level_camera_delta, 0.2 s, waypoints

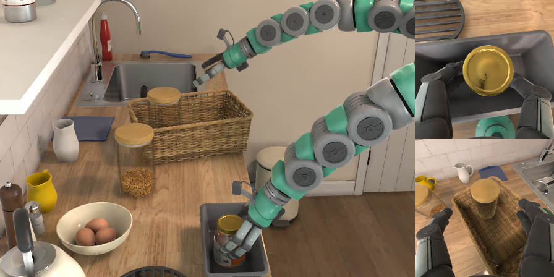R -15 491 1375, -79 57 20, 24 0 97, 119, tips 0 -69 146, 12 67 146, -12 67 147. L 53 686 868, -57 82 8, 13 0 99, 63, tips 0 44 145, 12 -36 147, -12 -37 147. Camera 745, 0 45 89, 100 0 0

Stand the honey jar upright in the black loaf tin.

R500500500500500500501t500499500i500499500m500501500 L501499500500499500509t500505500i500492500m500492500
